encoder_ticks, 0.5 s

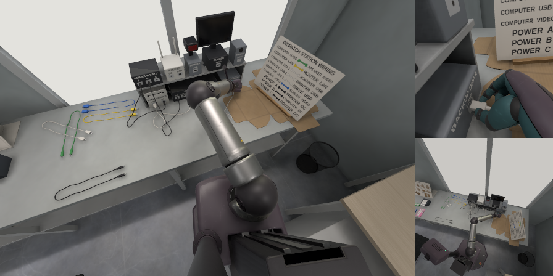R joints -22 77 -45 69 -17 7 133, 794 -107 40, 66 11 -74, 17 -99 0, 2, tips 15 36 124, 15 61 125, 6 45 62, -10 43 56, -22 42 51. Torso joints 685. Base. Head -6 61. Camera 7 146 753, 48 -5 -87, -11 -99 0
1800,2922,1541,2830,1860,2124,3565,2,15,36,124,15,61,125,6,45,62,-10,43,56,-22,42,51,685,0,0,2048,1976,2740

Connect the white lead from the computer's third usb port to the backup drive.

1800,2918,1537,2848,1861,2102,3563,0,18,44,121,17,51,122,6,45,63,-10,43,56,-22,42,51,685,0,0,2048,1976,2740
